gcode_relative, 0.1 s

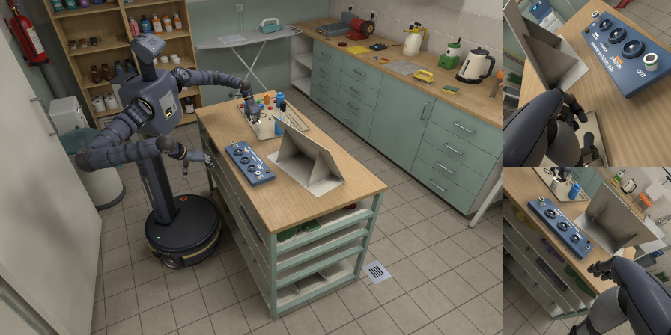R 432 -363 1093, 0 0 -100, 56 83 0, 96, tips 15 -12 123, 21 106 124, 4 106 125, -13 107 122, -28 104 102. L 472 285 955, -6 7 -100, -72 69 9, 7, tips 17 -31 107, 18 -63 108, 6 -43 74, -10 -40 66, -21 -39 59. Base. Camera 994 -1260 1930, -26 73 -63, 96 29 -5

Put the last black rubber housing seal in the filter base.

T2 G91 G1 X-3.0 Y23.7 Z1.4 A-0.1 B-0.3 C0.2 S7.1
